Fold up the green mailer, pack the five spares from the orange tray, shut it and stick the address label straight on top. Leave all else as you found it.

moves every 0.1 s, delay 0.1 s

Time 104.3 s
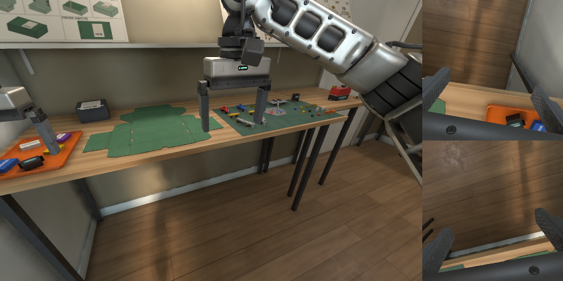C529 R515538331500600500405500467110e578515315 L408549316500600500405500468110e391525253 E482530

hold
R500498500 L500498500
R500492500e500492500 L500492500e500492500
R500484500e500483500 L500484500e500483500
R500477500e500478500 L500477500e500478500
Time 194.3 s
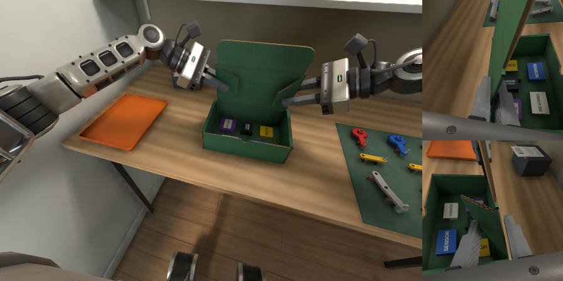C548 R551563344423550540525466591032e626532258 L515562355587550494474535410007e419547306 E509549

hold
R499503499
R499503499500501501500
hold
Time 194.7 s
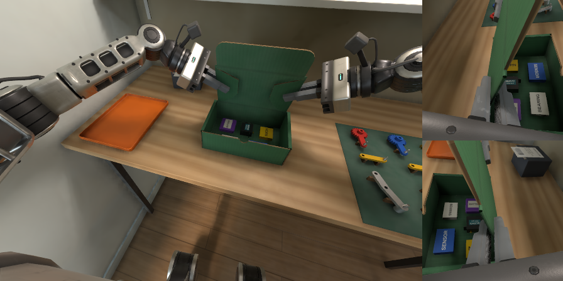C548 R551562345423550540525466591007e626532258 L516563354587550494474535410007e419547306 E509549

hold
R503503497500501501538
R507504495
R516502492
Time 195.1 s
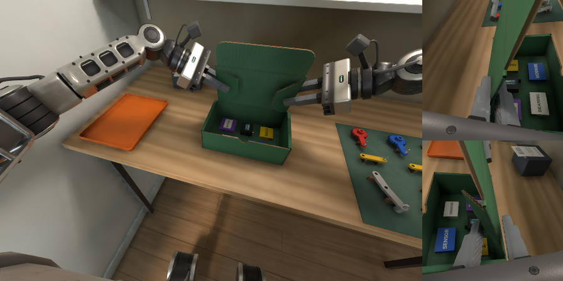C548 R552563344423550540525466590041e626532257 L516563354587550494474534410007e419547306 E509549

R522501490500500500500
R526500489499500499500
R526496492498501498500 L500501500
R519482499493502492500e500481500 Le498500499
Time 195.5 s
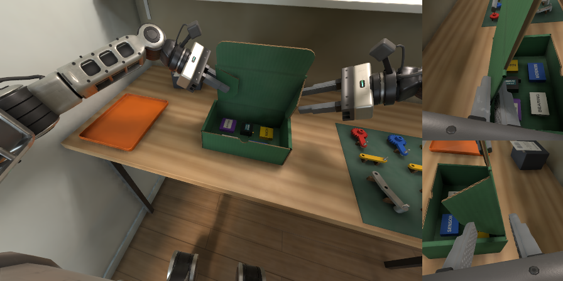C548 R562563339424551541526466591045e629533251 L516563354587550494474534410007e419547306 E509549

R509467507487504484500
R500456512482506478500
R494454514480507476500
R482460514481507475500
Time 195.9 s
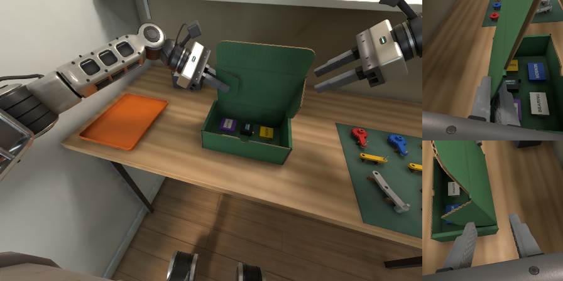C548 R564545343446579530525481595045e623516262 L516562354587550494474534410007e419547306 E509549

R469470513482505475500
R457480512483503476500
R452486511485502478500
R453490508487501480500
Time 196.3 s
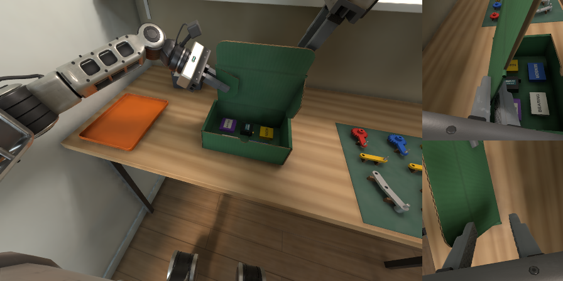C548 R550536348475596512526495596045e603502279 L516562354586550494474534410007e419547306 E509549

R457492506488501482500
R468497499490501488500
R481502490493500495500
R492510486
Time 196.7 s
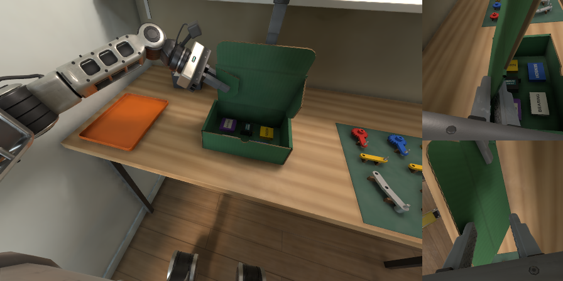C548 R534533348498600495528505596045e572496290 L516562354587550494474534410007e419547306 E509549

R494517485499500500500e516499496
R495522487
R497526491
R498527494
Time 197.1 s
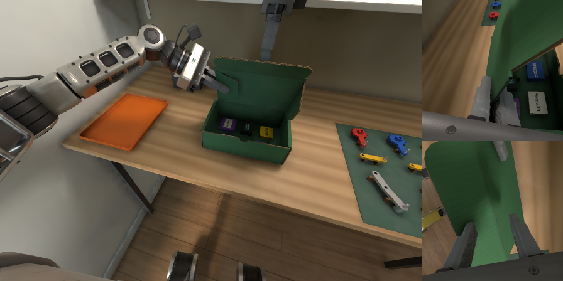C548 R532539342498600493528507596045e576496290 L515563354586550494473535410008e419547306 E509549

R499525497501500500497
R500522501501500500497
R501520504501500500490
R502518506502500500500
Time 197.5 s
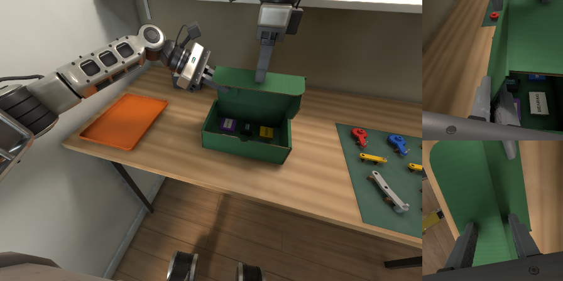C548 R531548341498600493528507596037e579499290 L515563354586550494474535410007e419547306 E509549

R502517506503500499500
R502512505503500499500
hold
hold
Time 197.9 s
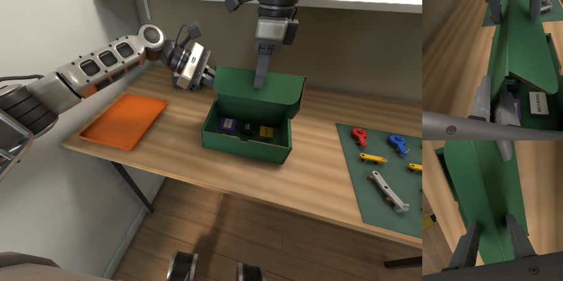C548 R532552342499600496528504596036e580501290 L516563354586550494474535410007e419547306 E509549

R500510497504499499500 L499501497505500498500
R499516491508498498503 L498504493512500496500
R498519487510499497500 L498506490517499495500e480508487
R497520487511500497500 L497508490519499495537
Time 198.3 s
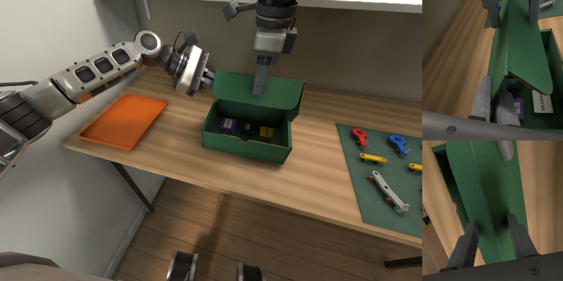C548 R531556339502600506526494596040e585500288 L515564352589546502476550417007e413549303 E509549

R497517490508500498500 L494508493517499495500
R498513494506500499500 L489507498513499496500
R499512496505500499500 L481507501509499497500
R499512496506500498500 L473506503505499498500
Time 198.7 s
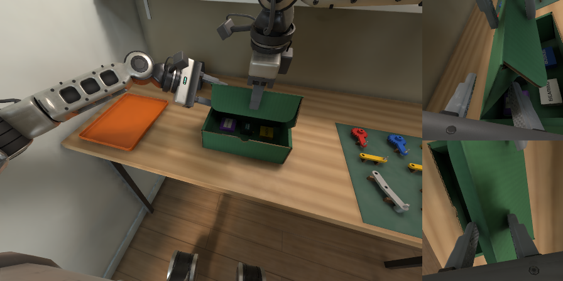C548 R530560335504599516526483595041e587499287 L511567350591540512480567428044e408553298 E509549

R499516495508500498500 L468503507500500499500
R498520493510500498504e501496498 L467498508495500501500
R498523494509500498500 L469485501482500505500
R498522495508500498500 L473473493471501508500
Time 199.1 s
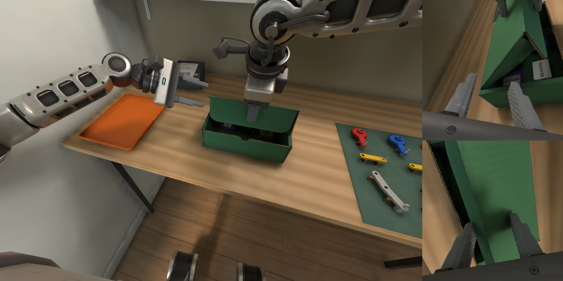C548 R529567333508595529525470592047e588497286 L497567352591540511481564426044e401554292 E509549

R499519495507499498496 L484480494478500506500
R499516495504499499500 L494493498492500503500
R499512495499500501500
R499509495494500502514
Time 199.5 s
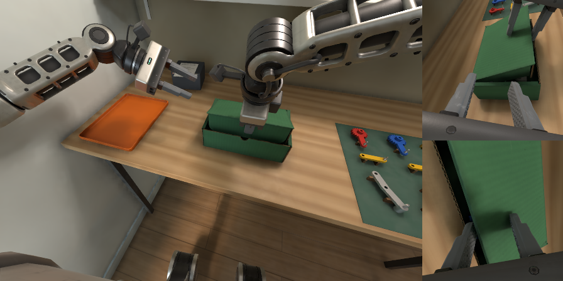C548 R529574330510592537524462589046e587498287 L491560350588548500477543413044e400546293 E509549

R498507491489500503500
R497506489486500504512
R496508488488500503500
R497511490491500502503
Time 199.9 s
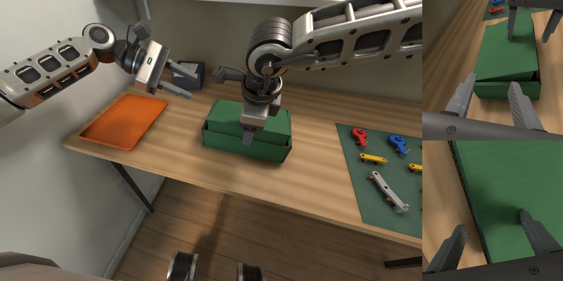C548 R528576327506597523525477594073e588501287 L491560350588548500477543413044e400546293 E509549

R498512492494500502500
R499511495497500501500
R499510497
R499508499499500500500
